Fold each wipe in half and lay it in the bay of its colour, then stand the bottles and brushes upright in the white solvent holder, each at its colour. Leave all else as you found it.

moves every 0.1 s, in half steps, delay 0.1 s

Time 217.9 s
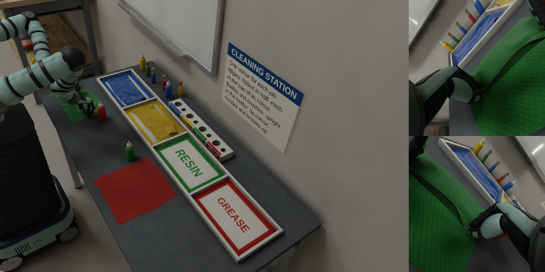C543 R373764559500600500580500560002t513530605i518544606m504547605e388662514 L346764595500600500420500440000t510466604i518456606m503452605e291688639

R498464498t500503499i500498499 L497464496
R498460498 L500458498
R498456500 L500456498
R498456500 L500456498
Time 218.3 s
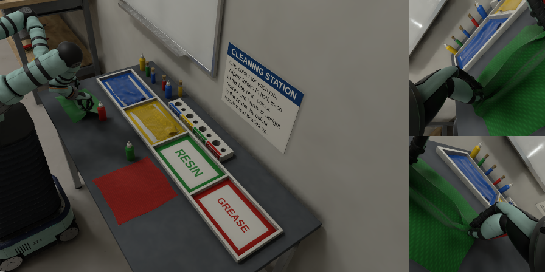C543 R373757559500600500580500560002t513530605i518544606m504546605e387656511 L346757595501600500420500440000t511466604i518456606m503452605e290683639

R500458498 L500458498
R500458498 L499458496
R498456500 L498456498
R498456500 L498456498
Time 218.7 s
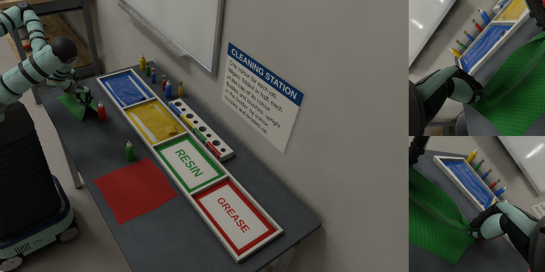C543 R373748559500600500580500560002t513530605i518544606m504546605e385649506 L346748595501600500420500440000t511466604i518456606m503452605e289676639

R498456498 L500456498
R498458498 L500456498
R500458498 L500458498
R500460498 L498460498
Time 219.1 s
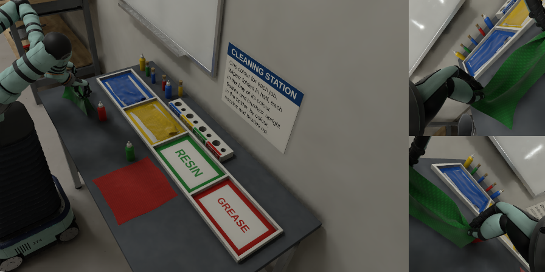C543 R373738560500600500580500560002t513530605i518544606m504546605e383642500 L346738595501600500420500440000t511466604i518456606m503452605e286669639

R500464500 L498464498
R498470500 L500470498
R498476498 L500474498
R500482498 L498480498
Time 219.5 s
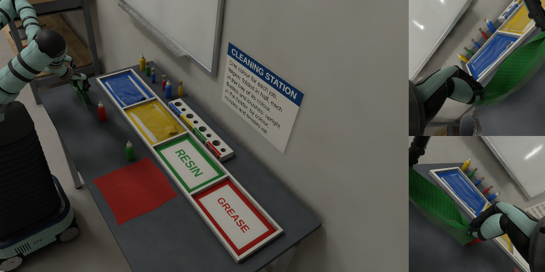C543 R373731560500600500580500560002t513530605i518544606m504546605e381638496 L346731595500600500420500440000t511466604i518456606m503452605e284664638

R500488498 L498486498
hold
hold
hold
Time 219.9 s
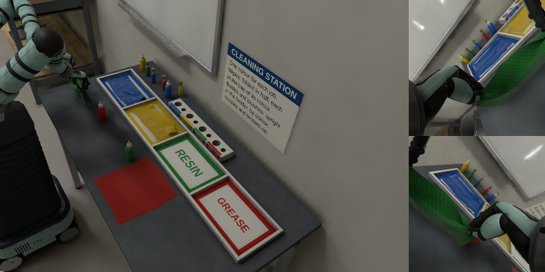C543 R373728560500600500580500560002t513530605i518544606m504546605e380637494 L346728595500600500420500440000t511466604i518456606m503452605e283663638

hold
hold
R498496498
hold
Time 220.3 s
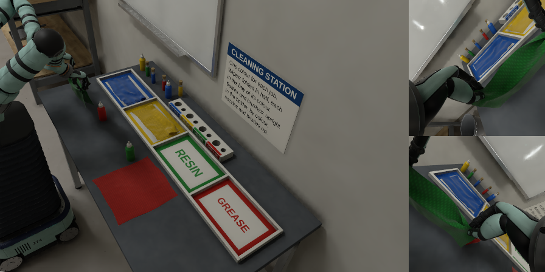C543 R373729560500600500580500560002t513530605i518544606m504546605e380637494 L346728595500600500420500440000t511466604i518456606m503452605e283663638

hold
hold
hold
hold
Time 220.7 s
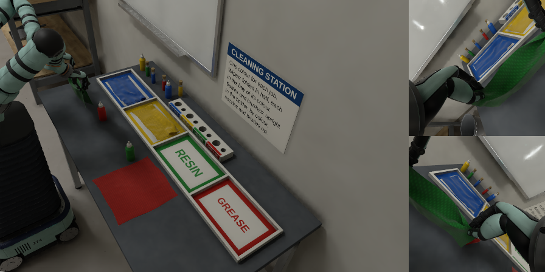C543 R373728560500600500580500560002t513530605i518544606m504546605e380636494 L346729595500600500420500440000t511466604i518456606m503452605e283663638

hold
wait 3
R500484498 L500484498
R500468500e487482486 L500466498
R500452500e487482476 L500452500
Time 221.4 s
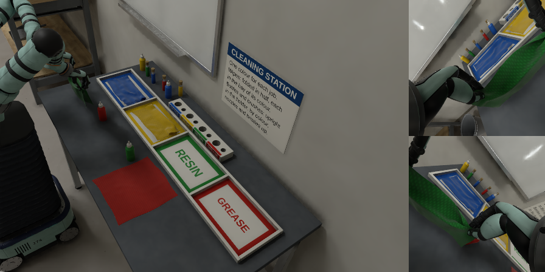C543 R373726560500600500580500560002t513530605i518544606m504546605e380636493 L346726595500600500420500440000t511466604i518456606m503452605e283662638

R500442500e499494465 L498444500
R502440500e501494463 L500438500
R504440501e494490471 L505438503
R507440505e501498473 L507440507
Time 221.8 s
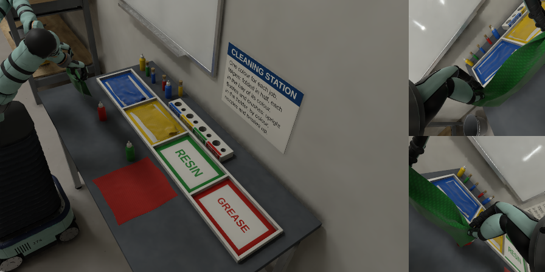C543 R373714560500600500580500560002t513530605i518544606m504546605e378633486 L347714595500600500420500440000t511466604i518456606m503452605e279656636

R512442510e504504479 L510444510
R516448511e501500485 L515448511
R516454511 L515452513
R514464509 L513464512
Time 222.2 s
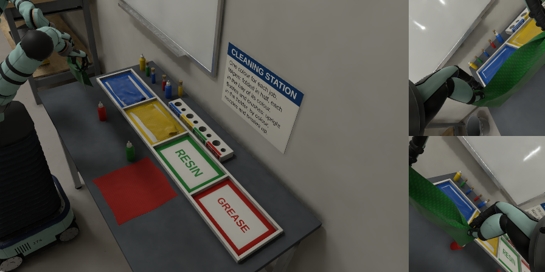C543 R377703562500600500580500560002t513530605i518544606m504546605e377632481 L350703598500600500420500440000t511466604i518456606m503452605e276651635

R509476506 L508476509
R505486503 L503486504
L500494500
R498496498
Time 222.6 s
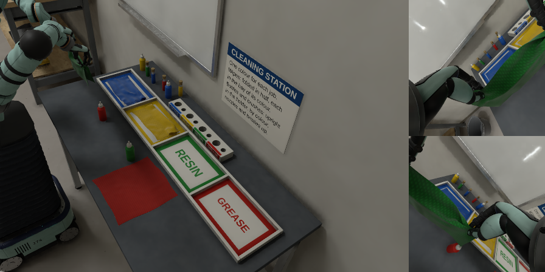C543 R379699564500600500580500560002t513530605i518544606m504546605e377631480 L351699600500600500420500440000t511466604i518456606m503452605e275650634

hold
hold
B500499500
B500494500
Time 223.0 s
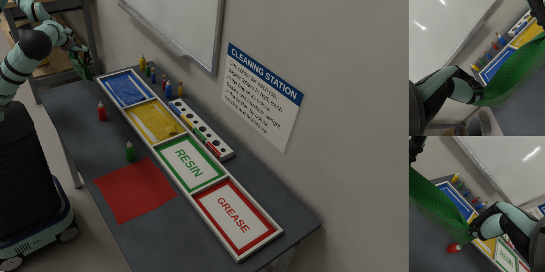C543 R379698564500600500580500560002t513530605i518544606m504546605e377631480 L352699600500600500420500440000t511466604i518456606m503452605e275650634

B500487500
B500480500
B500474500
B500467500
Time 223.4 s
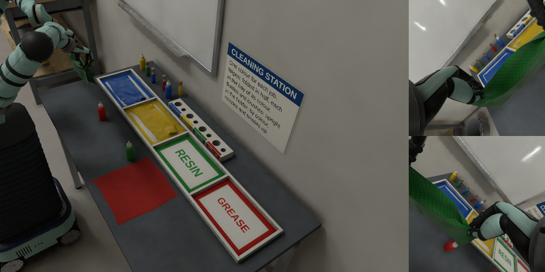C543 R382698559500600500580500560002t513530605i518544606m504546605e380631475 L355699595501600500420500440000t511466604i518456606m503452605e279650630

B499460500
B499455500
B500450499
B500445499
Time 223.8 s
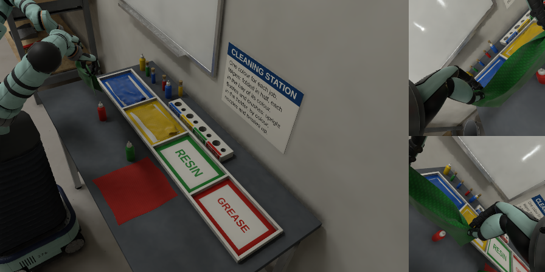C543 R393698544500600500580500560002t513530605i518544606m504546605e390631462 L366699580500600500420500440000t511466604i518456606m503452605e289650616

B500441500
B499437500
B499434500
B500432500
